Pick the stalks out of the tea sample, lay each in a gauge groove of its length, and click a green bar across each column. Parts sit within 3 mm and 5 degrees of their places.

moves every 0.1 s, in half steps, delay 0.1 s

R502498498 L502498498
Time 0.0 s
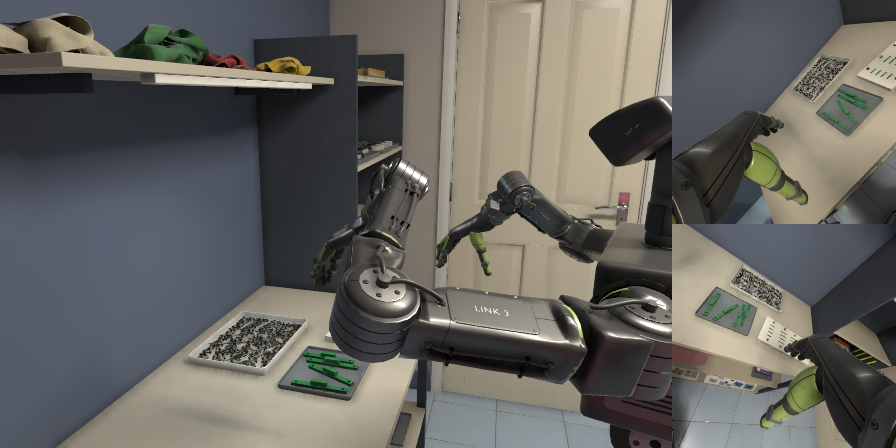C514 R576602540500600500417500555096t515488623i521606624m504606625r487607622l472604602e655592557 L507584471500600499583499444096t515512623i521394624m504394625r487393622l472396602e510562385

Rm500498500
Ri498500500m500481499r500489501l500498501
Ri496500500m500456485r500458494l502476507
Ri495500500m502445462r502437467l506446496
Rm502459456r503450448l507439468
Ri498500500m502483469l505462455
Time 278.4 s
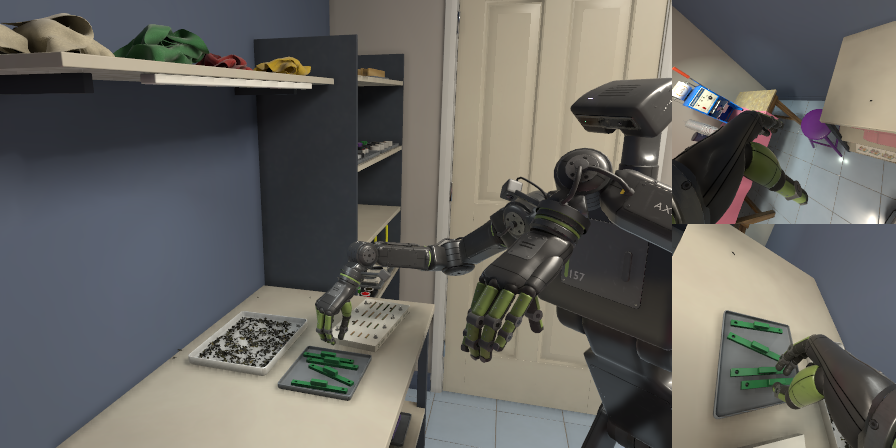C514 R497650545501600501426501432018t515530624i524564625m506564625r490540566l479539559e580612592 L553577403501600500588499548096t515512623i521394624m504394625r487393622l472396602e630555365

R456500443498478502500
R471502461498484502500
R487500478
R498498492
hold
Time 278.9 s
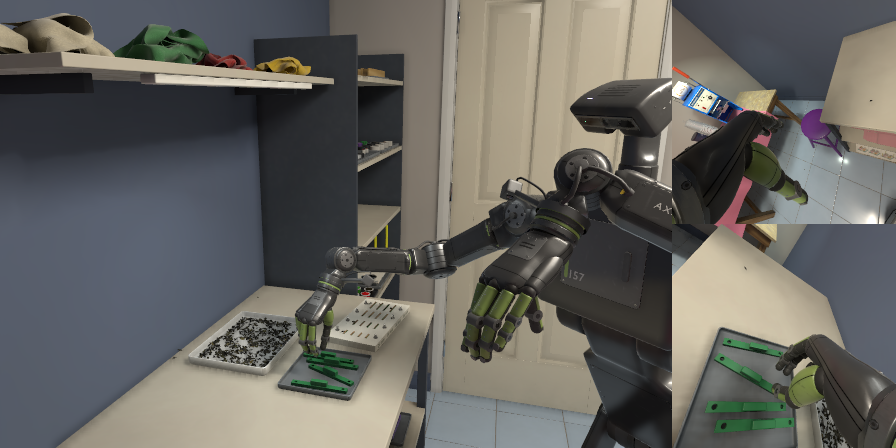C514 R489651536500600500435500424019t515530625i523564625m506564625r490540566l479539560e571612586 L553577403501600500588499548096t515512623i521394624m504394625r487393622l472396602e630555365

hold
hold
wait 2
R506498500
hold
hold
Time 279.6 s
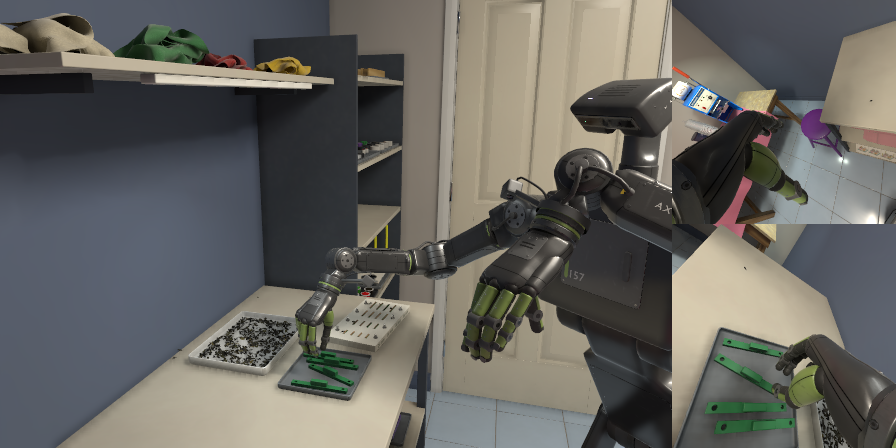C514 R489651536500600500435500424019t515530625i523564625m506564625r490540566l479539560e571613586 L553577403501600500588499548096t515512623i521394624m504394625r487393622l472396602e630555365

R502496500
hold
R510504494
R526516483502500500500
R535526477
R533532479
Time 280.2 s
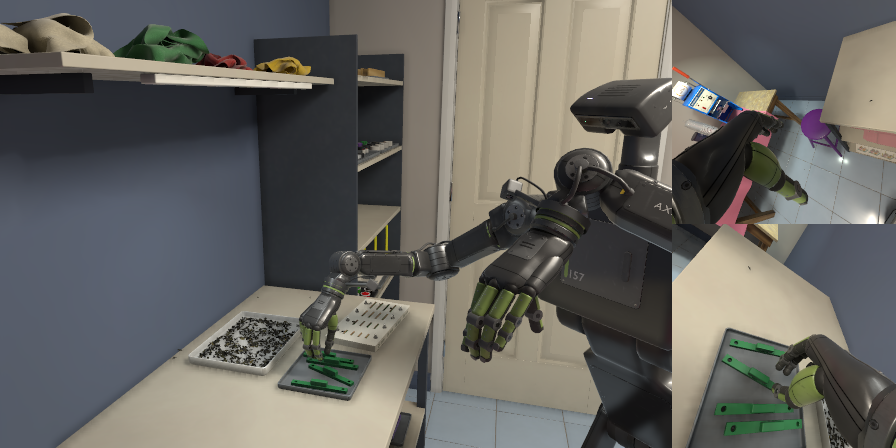C514 R493654534500600500435500424019t515530625i523564625m506564625r490540566l479539560e573613586 L553577403501600500588499548096t515512623i521394624m504394625r487393622l472396602e630555365

R526532483
R516528490
R508520496
hold
hold
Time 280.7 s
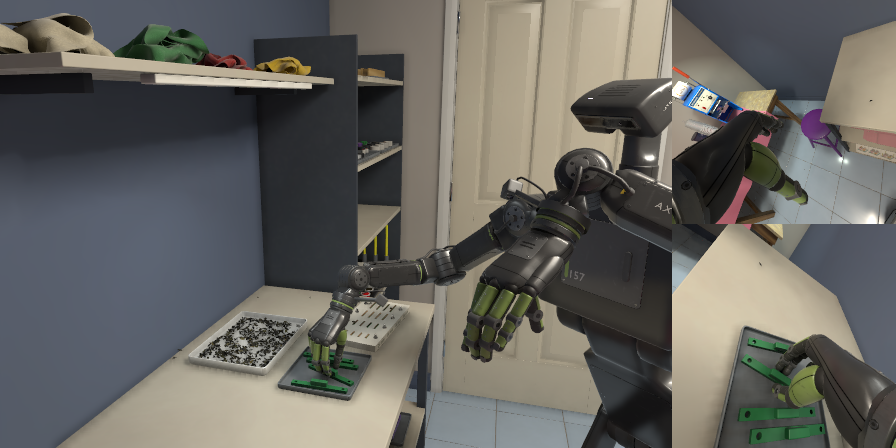C514 R497662531500600500435500424019t515530625i523564625m506564625r490540566l479539560e577617586 L553577403501600500588499548096t515512623i521394624m504394625r487393622l472396602e630555365

R504496498t500506500i500495500m500495500
hold
Rt500506500i500495500m500494500
Rt500505500i500494500m500494500
Rt500503499i500498499m500498499
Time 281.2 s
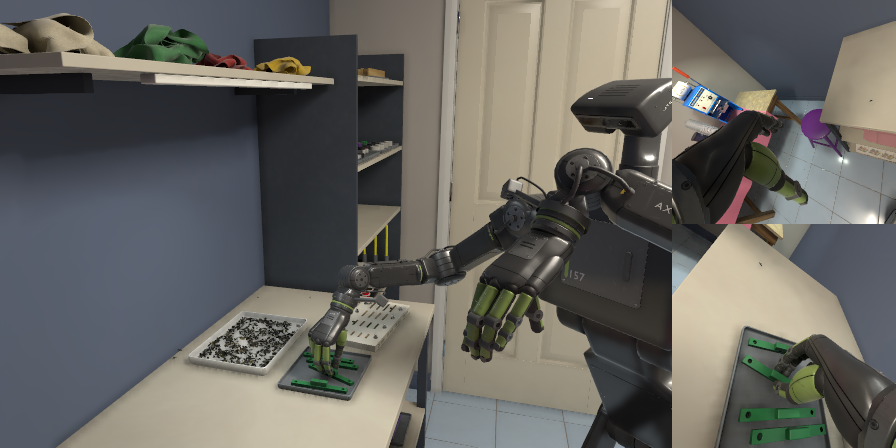C514 R497661531500600500435500424010t515534625i524559626m507559626r490540566l479539560e577617586 L553577403501600500588499548096t515512623i521394624m504394625r487393622l472396602e630555365

Rt501509497i499497499m499497498r500500498l500500499
Rt501515494i499495497m499495496r500500497l500500497
Rt502515494i499494497m499493496l501500497
R502496500t501514495i499492497m500492496r500500497
R502488500m500492497r500500497l501501498
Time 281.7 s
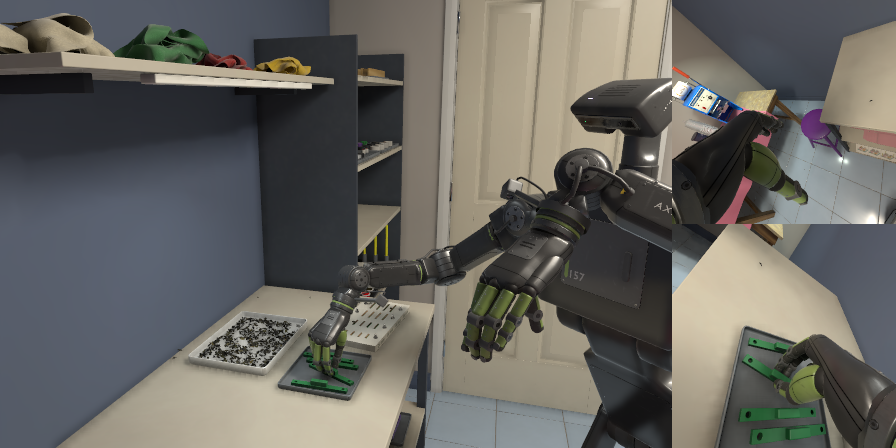C514 R497662531500600500435500424007t515537624i524559625m506559625r490540563l479539557e577617586 L553577403501600500588499548096t515512623i521394624m504394625r487393622l472396602e630555365

R502478500l501500498
R502462500r500500497l500500498
R502452500l500500498e492490502
R502464498e494494500
Rr500501498l500501498
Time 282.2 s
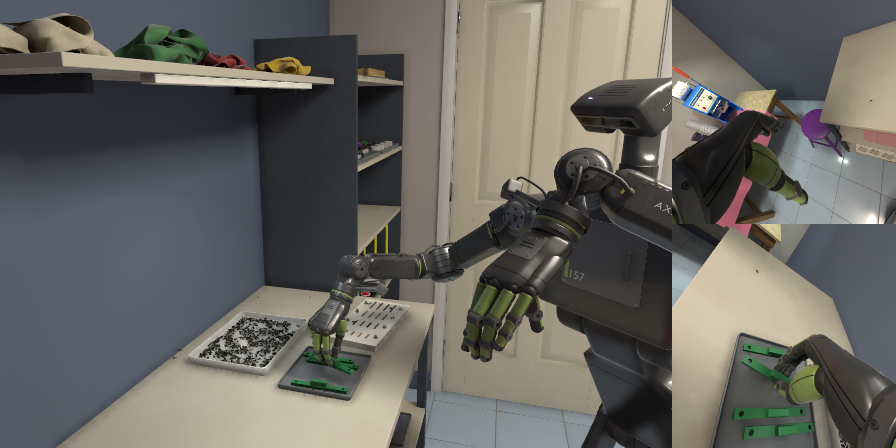C514 R497654531500600500435500424007t515536624i524558625m507559625r490540559l479540554e576615587 L553577403501600500588499548096t515512623i521394624m504394625r487393622l472396602e630554365

hold
hold
R511484520500496500500r499501499l500501499
R519472543498492500500
R526472569498490500500
R535482589500486500500r500501499l500501499
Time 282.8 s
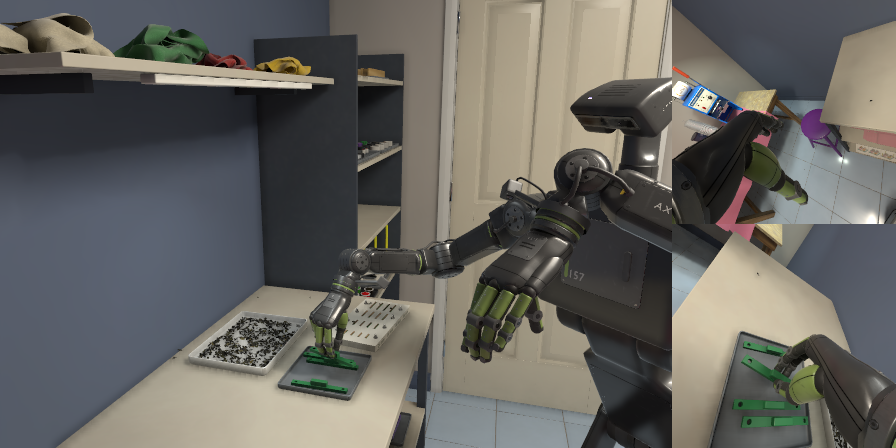C514 R498651535500600500437500422007t515536624i524558625m507559625r490541557l478541552e578612590 L553577403501600500588499548096t515512623i521394624m504394625r487393622l472396602e630554365

R539490597500484500500e547490529
R539496597500484498500e545500519
R537500597502484498500
R537500597502484498500
R537502593502486498500
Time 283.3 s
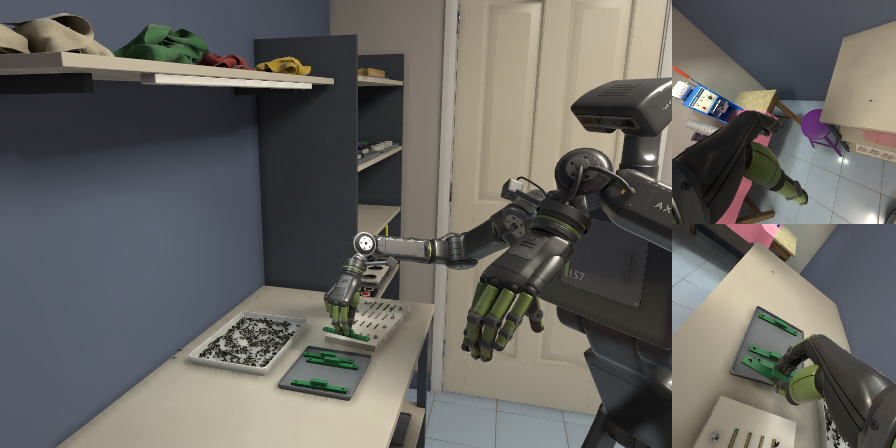C514 R508648560500600499449499414007t515536624i524558625m507559625r490542556l478542551e590610597 L553577403501600500588499548096t515512623i521394624m504394625r487393622l472396602e630555365

R534508585502486500500
R524520555
R513528524500496498500
R504520506
R502506500
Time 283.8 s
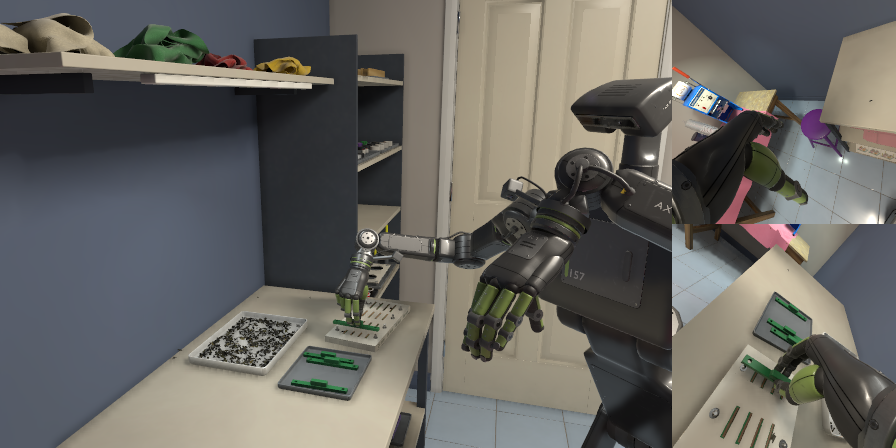C514 R514652578500600499458499409007t515536624i524558625m507559625r490542556l478542551e595610599 L553577403501600500588499548096t515512623i521394624m504394625r487393622l472396602e630555365

hold
hold
hold
R504500498500496500500
R504502498500494500500
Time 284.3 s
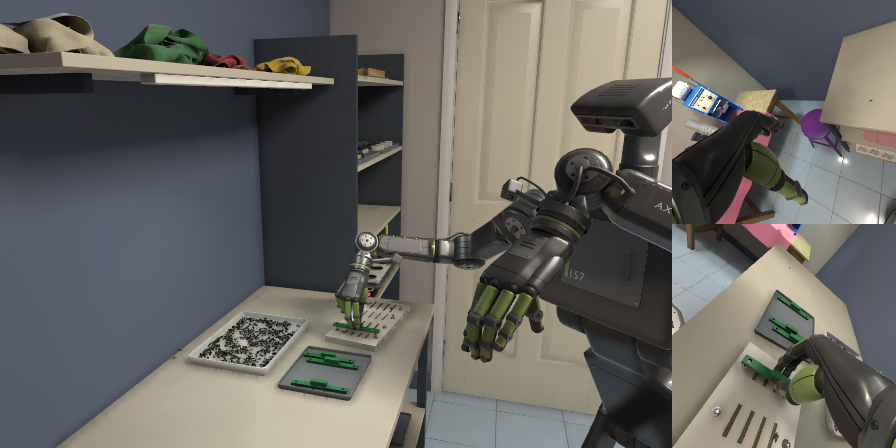C514 R514654578501600500458500409007t515536624i524558625m507559625r490542556l478542551e595610599 L553577403501600500588499548096t515512623i521394624m504394625r487393622l472396602e630555365

R502504498
R502504498
R502506498
R502506500
R502506500
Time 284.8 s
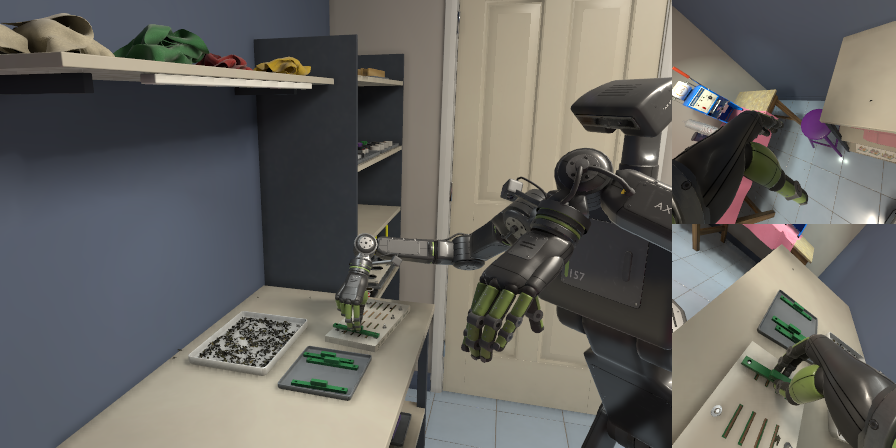C514 R514656578501600499460500408007t515536624i524559625m507558625r490542556l478542551e594611598 L553577403501600500588499548096t515512623i521394624m504394625r487393622l472396602e630555365

R502506500
R502496500
hold
R502498500
hold
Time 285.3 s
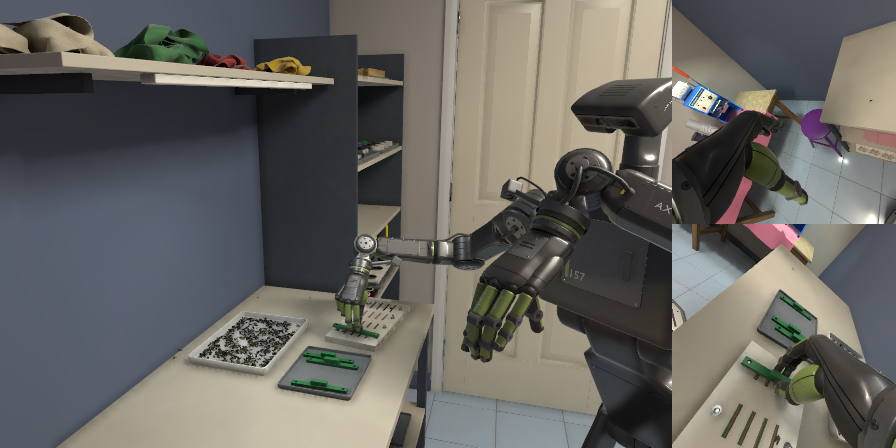C514 R514656578501600499460500408007t515536624i524558625m507558625r490542556l478542551e594611598 L553577403501600500588499548096t515512623i521394624m504394625r487393622l472396602e630555365

hold
hold
hold
R502500498
hold
R502500496
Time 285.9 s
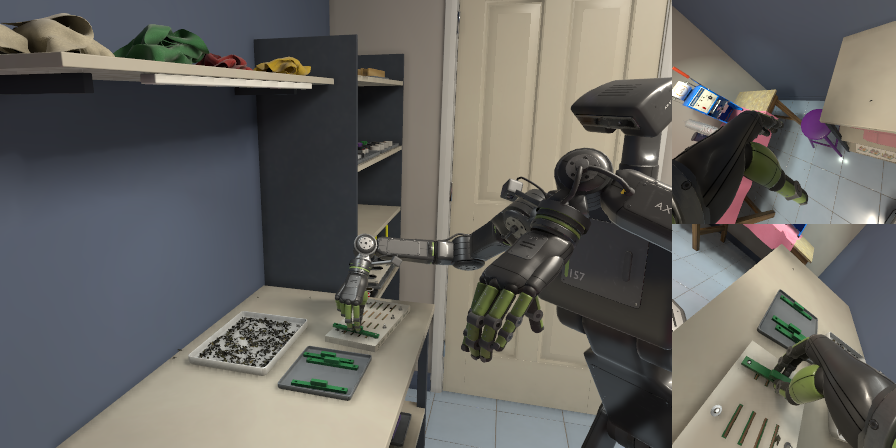C514 R514656578501600500460500408007t515536624i524558625m507558625r490542556l478542551e594611598 L553577403501600500588499548096t515512623i521394624m504394625r487393622l472396602e630555365

hold
hold
R504500500
hold
R504500500
